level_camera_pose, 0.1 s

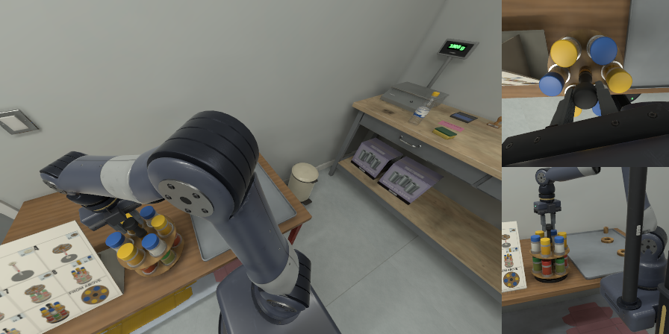R -351 470 225, 0 100 0, 75 0 66, 34. Base. Camera 708, 0 71 70, 100 0 0
R412618306500600500575500566034 B500500500

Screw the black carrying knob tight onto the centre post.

R412617306500600500598500520024
